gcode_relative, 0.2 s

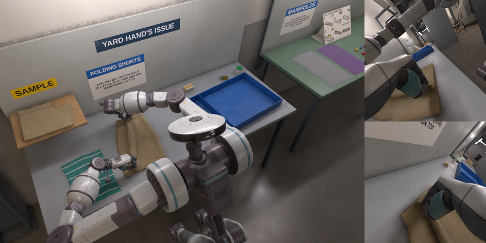R 876 76 861, 0 0 -100, 30 -95 0, 0, tips 22 53 151, 29 72 154, 6 67 153. L 471 211 864, 0 -43 -90, -7 90 -43, 0, tips 17 -53 151, 25 -69 155, 6 -68 154. Base. Camera -496 492 2328, 57 -38 -73, -53 -85 2

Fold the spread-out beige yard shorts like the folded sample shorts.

T1 G91 G1 X-0.2 Y1.3 Z-1.9 A0.0 B0.0 C0.0 S0.4
T2 G91 G1 X0.6 Y2.2 Z-2.8 A-0.3 B-0.3 C0.0 S0.0
